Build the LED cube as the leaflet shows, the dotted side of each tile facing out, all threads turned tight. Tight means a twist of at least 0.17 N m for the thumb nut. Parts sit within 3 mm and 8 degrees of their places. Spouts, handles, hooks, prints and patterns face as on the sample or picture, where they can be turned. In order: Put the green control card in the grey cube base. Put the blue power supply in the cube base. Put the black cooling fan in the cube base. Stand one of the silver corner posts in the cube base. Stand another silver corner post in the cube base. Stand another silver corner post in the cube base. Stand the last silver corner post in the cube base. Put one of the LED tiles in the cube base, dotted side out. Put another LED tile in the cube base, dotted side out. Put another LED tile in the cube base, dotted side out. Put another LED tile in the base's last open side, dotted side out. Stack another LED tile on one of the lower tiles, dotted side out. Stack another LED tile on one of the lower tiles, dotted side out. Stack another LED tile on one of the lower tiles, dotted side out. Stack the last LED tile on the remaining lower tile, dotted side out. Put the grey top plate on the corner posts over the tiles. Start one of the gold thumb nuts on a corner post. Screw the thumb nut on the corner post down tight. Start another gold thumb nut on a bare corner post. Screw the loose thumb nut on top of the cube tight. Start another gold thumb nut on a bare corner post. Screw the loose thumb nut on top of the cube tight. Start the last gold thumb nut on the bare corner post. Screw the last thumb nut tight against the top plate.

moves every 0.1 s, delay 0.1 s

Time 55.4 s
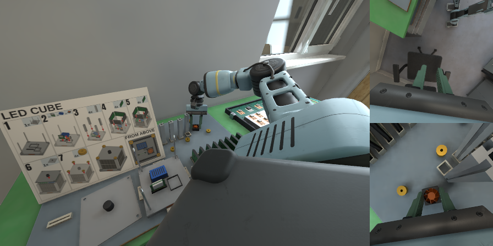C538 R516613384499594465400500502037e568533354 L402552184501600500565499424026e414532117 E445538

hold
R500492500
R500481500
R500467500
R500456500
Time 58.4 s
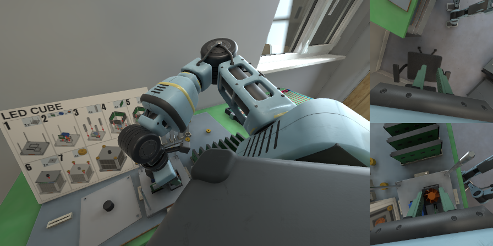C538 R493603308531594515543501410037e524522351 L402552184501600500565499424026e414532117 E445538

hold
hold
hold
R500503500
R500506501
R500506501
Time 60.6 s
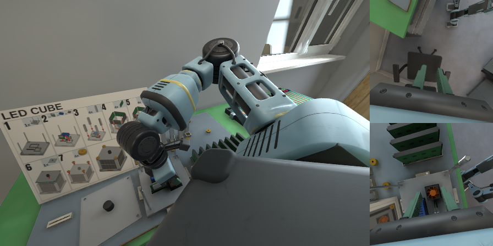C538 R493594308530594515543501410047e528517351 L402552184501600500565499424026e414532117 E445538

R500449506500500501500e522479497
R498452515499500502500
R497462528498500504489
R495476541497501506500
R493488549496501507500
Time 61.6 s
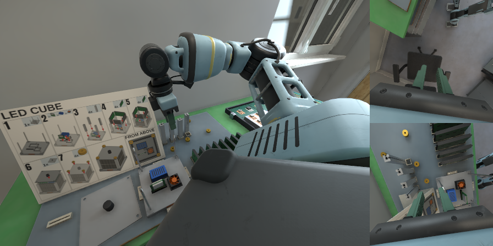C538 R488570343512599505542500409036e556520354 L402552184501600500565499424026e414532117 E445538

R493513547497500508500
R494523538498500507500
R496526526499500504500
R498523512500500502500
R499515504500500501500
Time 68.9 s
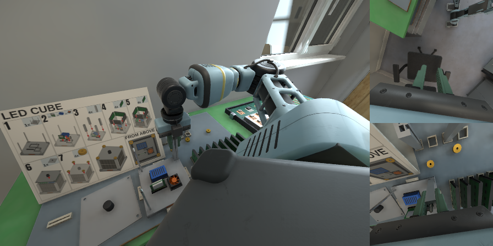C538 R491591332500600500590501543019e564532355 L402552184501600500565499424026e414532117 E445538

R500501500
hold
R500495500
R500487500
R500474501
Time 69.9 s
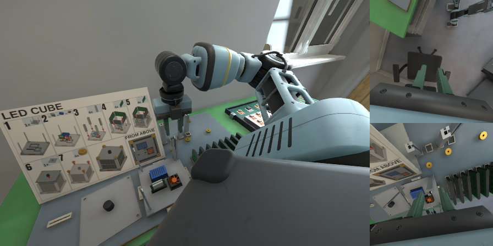C538 R492573338500600500597500522036e567527354 L402552184501600500565499424026e414532117 E445538

R504502534500540500500e508509500
R504503533500540499500
R504504533501540499500
R504505533501540500500
R504508532501539500500
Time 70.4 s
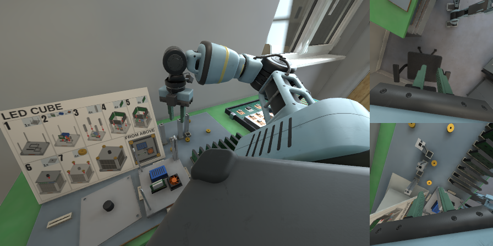C538 R494575355500600500587500450036e570530354 L402552184501600500565499424026e414532117 E445538

R503512530500537499500
R502515524500529499500
R501517515501517500500
R501514506501508500500
hold
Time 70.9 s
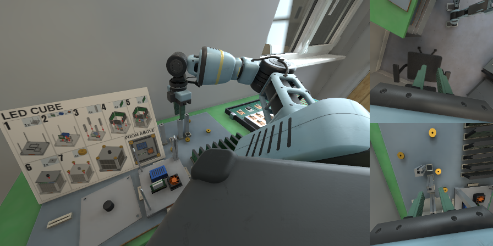C538 R495582367500600500551500414036e570532354 L402552184501600500565499424026e414532117 E445538

R500501500
hold
hold
R500506500
R500514500500501500500
R500521500e501508501
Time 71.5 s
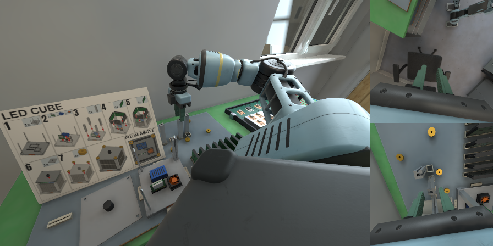C538 R495583368500600501551500414036e570532354 L402552184501600500565499424026e414532117 E445538

R500525500e502510501
R500523500500501501500
R500517500
R500509500
hold
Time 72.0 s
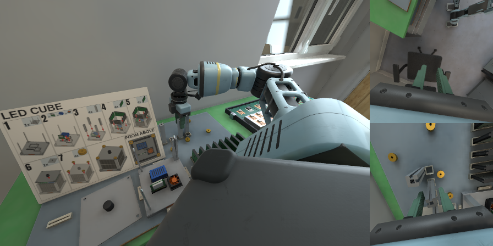C538 R495595368500600500549501413036e571535354 L402552184501600500565499424026e414532117 E445538

hold
R500500499500500499464
hold
R500500500500500500500
hold
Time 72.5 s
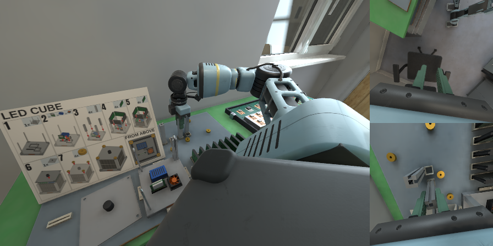C538 R495595367500600501549500413019e570535354 L402552184501600500565499424026e414532117 E445538

hold
hold
R500492500
R500482500
R500467500
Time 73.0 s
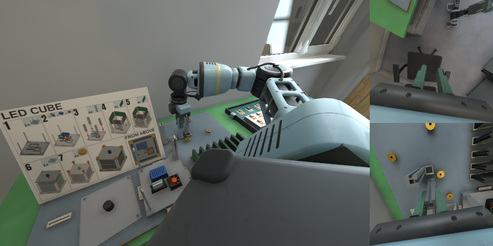C538 R495592367500600500549500413019e571535354 L402552184501600500565499424026e414532117 E445538

R500456500
R500449500
R499446499
R498446493e492485499
R496450485
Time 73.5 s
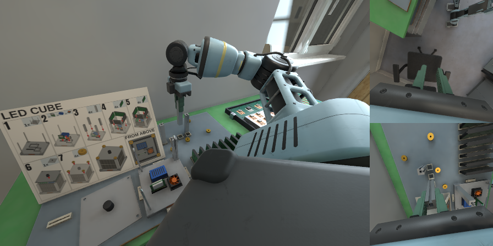C538 R495565366500600501549501413019e569527353 L402552184501600500565499424026e414532117 E445538

R493462471499501500500
R489472459
R487484451500501500500
R486491448499501500500
R486495446e484488499
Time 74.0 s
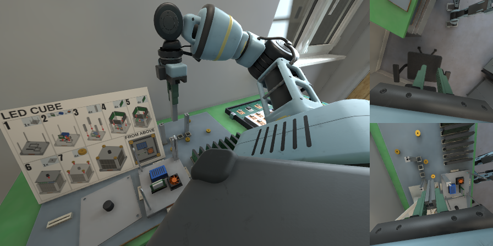C538 R489552345500600500547500412019e563518352 L402552184501600500565499424026e414532117 E445538

R486496446499501500500
R486496446499502500500
R486495446
R486495446498501501500e474480493
R486495446e471480491
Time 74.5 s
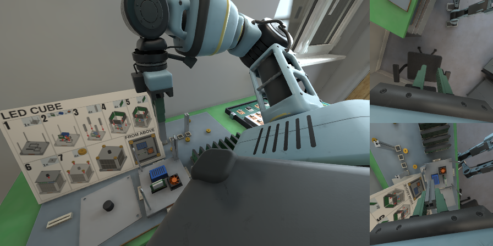C538 R482550317500600500545500411019e551508349 L402552184501600500565499424026e414532117 E445538

R486495446499501501500e468478488
R486496447499501500500
R487498449498501500500
R488501455
R492508471499501501500
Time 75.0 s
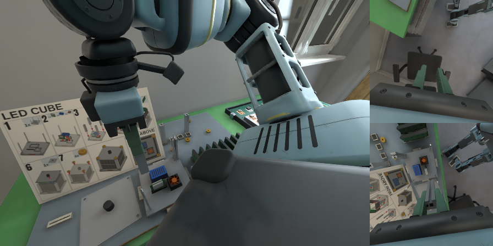C538 R476549290499600498543499410019e534496341 L402552184501600500565499424026e414532117 E445538

R496514488e490502499
R499511498
hold
hold
hold
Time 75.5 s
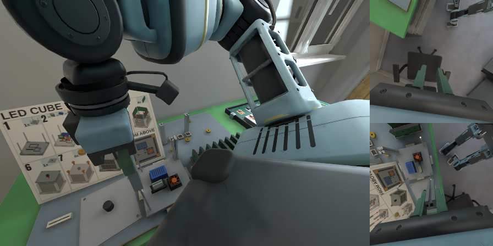C538 R475552287499600498543499410019e531497341 L402552184501600500565499424026e414532117 E445538

R500504500
R500507501
R500508501
R500506500
R500505499
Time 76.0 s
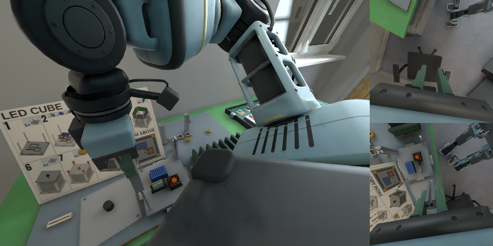C538 R475555287499600498543499410019e531498341 L402552184501600500565499424026e414532117 E445538

R500505500
R501506501
R501506501
R500504500
hold
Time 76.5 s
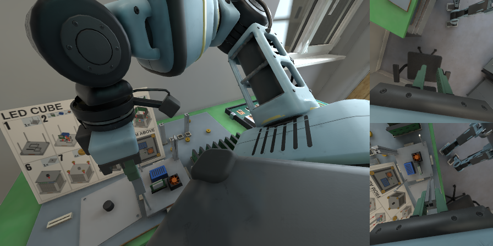C538 R475558287499600498543499410019e531498342 L402552184501600500565499424026e414532117 E445538

hold
hold
R500503500
R500508500
R500513499501500499500
R499516499502500499500
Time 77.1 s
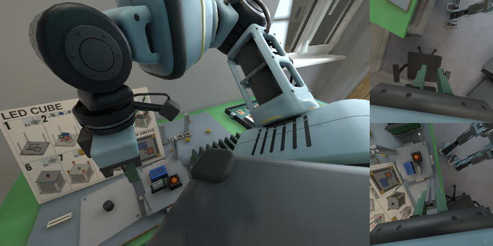C538 R475561287499600498543499410019e529499342 L402552184501600500565499424026e414532117 E445538

R499521498503500499500e488505500
R500527498
R500536499
R500542500501500500500e484516504
R500542501e481527507
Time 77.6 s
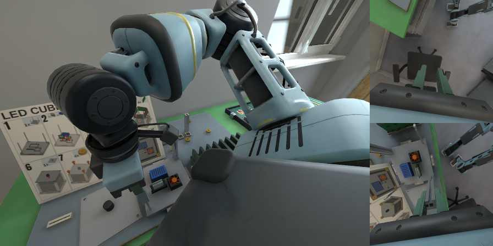C538 R474576287500600501543501410019e522504343 L402552184501600500565499424026e414532117 E445538

R500537501501500499500e483528508
R500527501e488522506
R500516500e493515504
R501506500
hold
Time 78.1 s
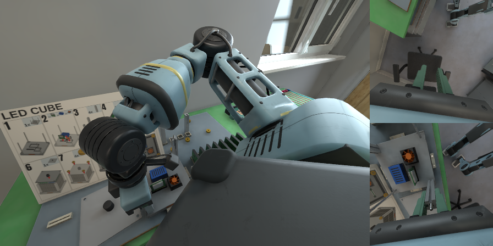C538 R474590287501600502543502410019e517514345 L402552184501600500565499424026e414532117 E445538

R500501501
hold
R500501500501500500513
hold
hold
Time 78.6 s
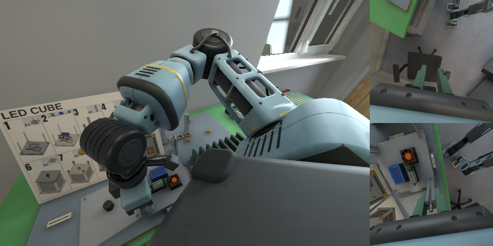C538 R475591287501600503543502410032e516514345 L402552184501600500565499424026e414532117 E445538

hold
R500499500
R500492500
R500483500
R500470500
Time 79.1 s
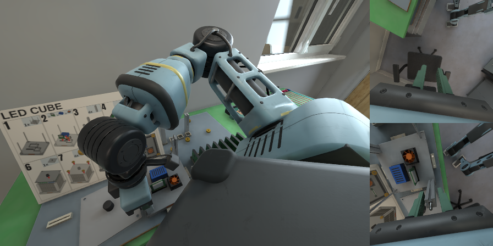C538 R475587287501600503543503410032e517512345 L402552184501600500565499424026e414532117 E445538

R500459502499501500500e515485499
R503454509499504500500e523487502
R506458519500509500504
R510475533500517500500
R514492545500523500500
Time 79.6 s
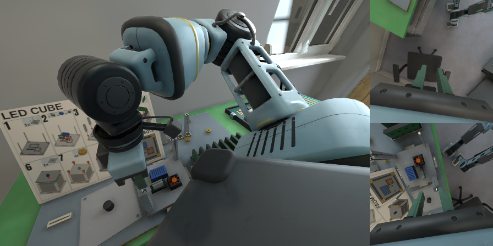C538 R477567295500600503530502405036e532506347 L402552184501600500565499424026e414532117 E445538

R516504551500525500500e545519516
R516507552500525500500e543523514
R516508552500526499500e540522510
R516508552500526500500e539521506
R516508551500526500500e536521504
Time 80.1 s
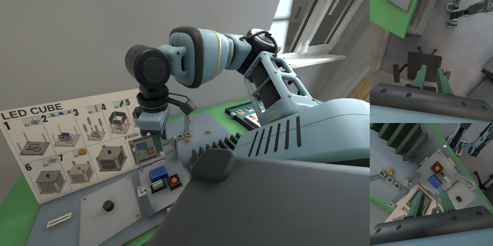C538 R485570322501600501483501401036e555517353 L402552184501600500565499424026e414532117 E445538

R516508551501525500500e532520502
R516508551501525500500e529521501
R516507551501525500500
R516507552500526500500
R516508552500526500500
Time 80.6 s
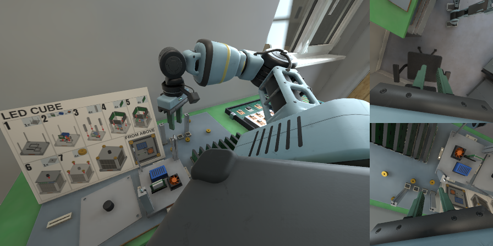C538 R494574349500600500440500420036e570527353 L402552184501600500565499424026e414532117 E445538

R516508551501525500500
R515508549501524500500
R514509546501523500500
R512511540501520500500
R508512528501514500500
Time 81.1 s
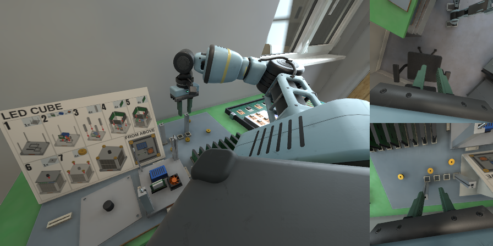C538 R502579374500600500412500453036e575532352 L402552184501600500565499424026e414532117 E445538

R504511516501508500500
R502507507
hold
R500500500500500500500
hold
R499501499
R500507499
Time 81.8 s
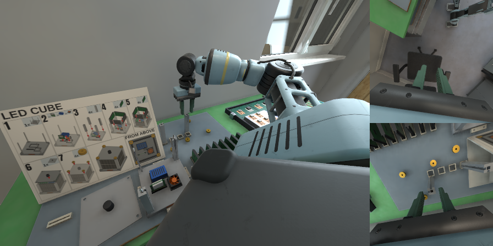C538 R503583378500600500409500459036e575533352 L402552184501600500565499424026e414532117 E445538

R500513500
R500520500
R500524500
R500523500
R500517500
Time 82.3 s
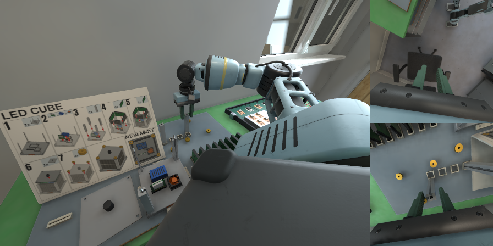C538 R503590378500600500409500459036e575534353 L402552184501600500565499424026e414532117 E445538

R500510500
hold
hold
R500499500500500500464
hold
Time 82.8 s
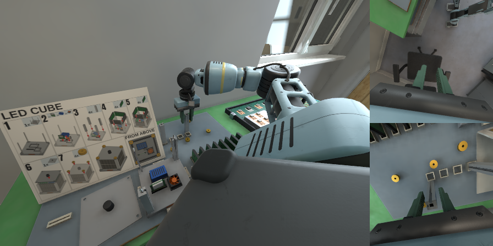C538 R503595378500600500409500459036e575535353 L402552184501600500565499424026e414532117 E445538

hold
hold
hold
hold
R500492500e501502500
R499484499
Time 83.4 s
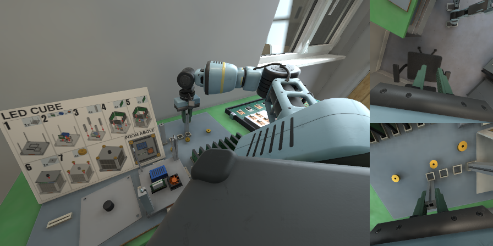C538 R503595378500600500409500459019e575535353 L402552184501600500565499424026e414532117 E445538

R494475492
R487469482
R480469472
R475473466500499501500
R473475463
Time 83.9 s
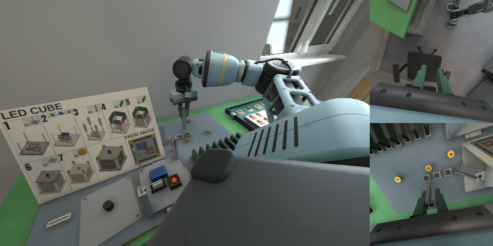C538 R497581369500600500409500459019e571529353 L402552184501600500565499424026e414532117 E445538

R472474462e478483502
R472475461
R473475461500499501500
R473475462
R473475462
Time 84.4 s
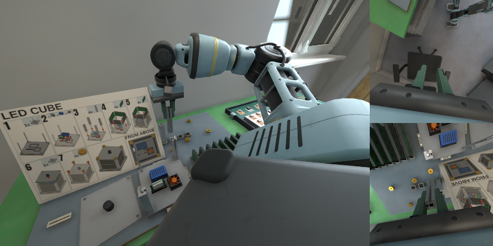C538 R483568349499600501409499458019e558518353 L402552184501600500565499424026e414532117 E445538

R473475462e469478494
R473475462500499501500e469479492
R473475462e468478490
R473475463e468477487
R474478464e469480486
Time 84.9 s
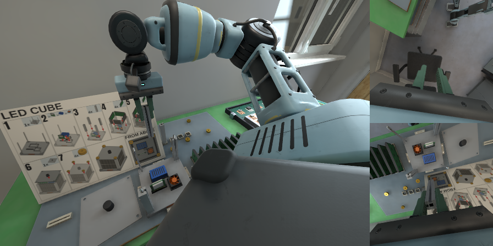C538 R470556331498600502410499457019e544509350 L402552184501600500565499424026e414532117 E445538

R478484468500499501500
R486497480
R494509492
R499510499
hold
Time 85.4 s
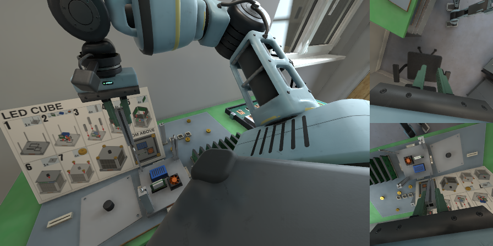C538 R460552318497600502410498457019e533502345 L402552184501600500565499424026e414532117 E445538

hold
hold
R501504500
R501507501
R501508501
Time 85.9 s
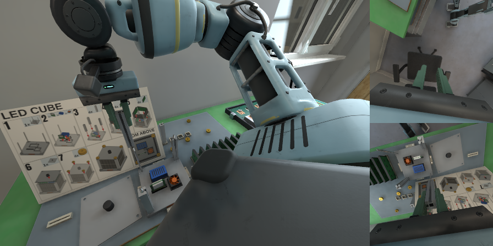C538 R460553318497600502410498457019e533503345 L402552184501600500565499424026e414532117 E445538

R500506500
R500505500
R500505500
R501506500
R501506499
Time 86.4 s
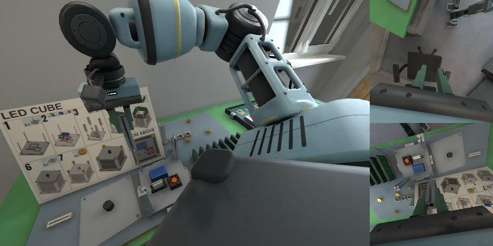C538 R460557318497600502410498457019e533504346 L402552184501600500565499424026e414532117 E445538

R501504499
R500501500
hold
hold
R500504500
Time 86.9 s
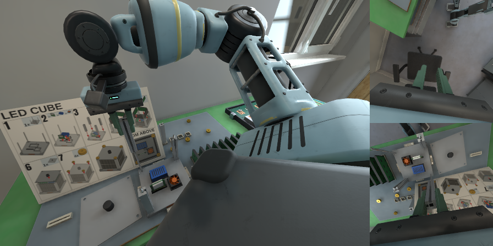C538 R461558318497600502410498457019e533504346 L402552184501600500565499424026e414532117 E445538

R500508500
R499513500500500499500
R498516501499500498500
R498521501499500497500e492510504
R498527500e492513505
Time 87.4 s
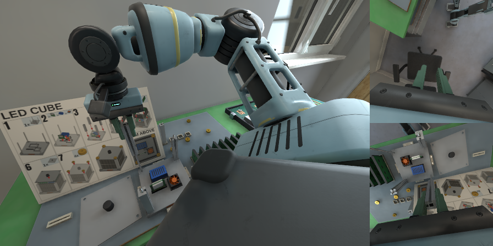C538 R460564318499600501410499457019e531507347 L402552184501600500565499424026e414532117 E445538

R499536500500500499500e494515506
R500543500500500499500e493517506
R501542500499500499500
R501537499499500499500
R501526500500500499500
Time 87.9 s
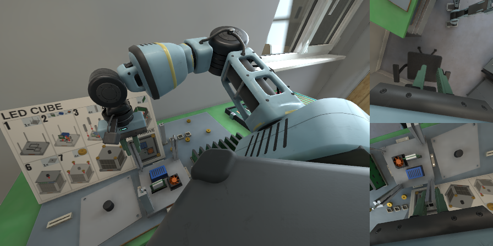C538 R460585318501600500410501457019e527515350 L402552184501600500565499424026e414532117 E445538

R501516500
R501507500
hold
hold
R501502500500500499513
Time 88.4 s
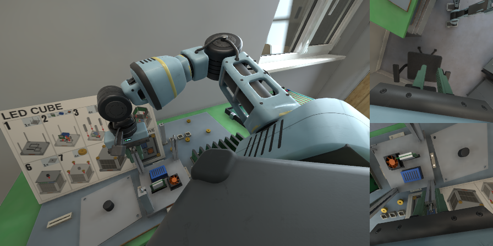C538 R460590318501600500410501456019e526517350 L402552184501600500565499424026e414532117 E445538

hold
hold
hold
R500498500
R500492500
R499483500
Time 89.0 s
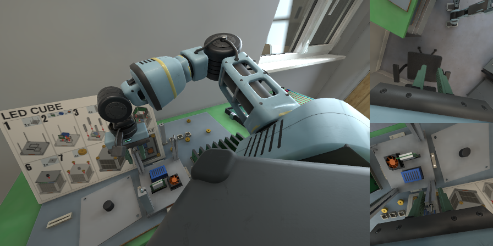C538 R460590318502600500410502456032e526516350 L402552184501600500565499424026e414532117 E445538

R499470500
R500459501499502500496e509487497
R503456509495509499500e515491500
R506459519490518497500e518495502
R507464527486526496500e522500505
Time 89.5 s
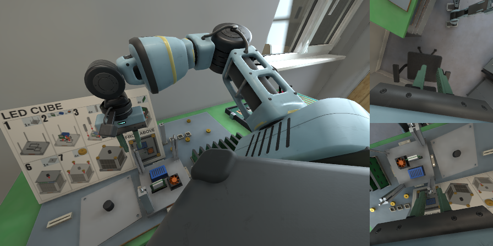C538 R461572321503600495406501465028e532511349 L402552184501600500565499424026e414532117 E445538

R508469531482530497500
R507471533481532499500
R506472533481533501500
R505471533482533503500
R505471534482532505500
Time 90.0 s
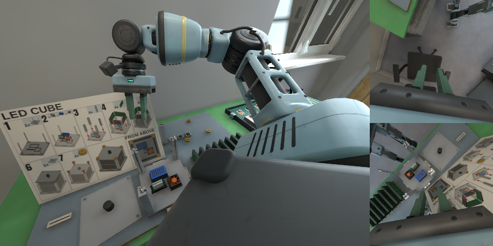C538 R464556337492593463402500522028e546515352 L402552184501600500565499424026e414532117 E445538

R504470536483532508500
R503470536484532510500e531514503
R503472533487530510500
R502477530490526510500
R501482522493519508500
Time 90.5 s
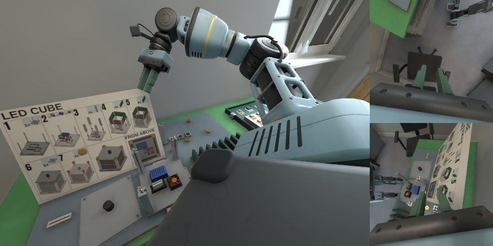C538 R466540355453575454430500571028e562520353 L402552184501600500565499424026e414532117 E445538

R501488515495512506500
R500494508498506503500
hold
hold
hold
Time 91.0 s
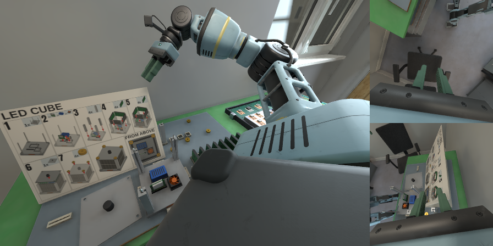C538 R466536361441569458442500582028e565522353 L402552184501600500565499424026e414532117 E445538

B501502495
B503509481
B505517463
B508523451
B508524449
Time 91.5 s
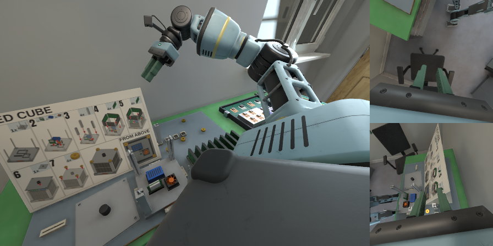C538 R466536361441569458442499581028e565522353 L402552184501600500565499424026e414532117 E445538

B507520457
B504511475
hold
hold
hold
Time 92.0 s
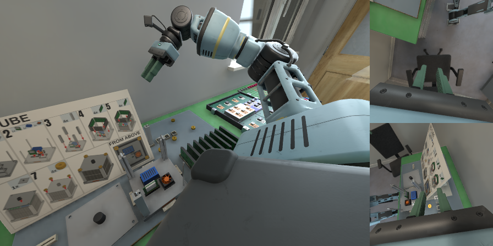C538 R466536360441569458442499581028e565522353 L402552184501600500565499424026e414532117 E445538

hold
hold
hold
hold
R500507500
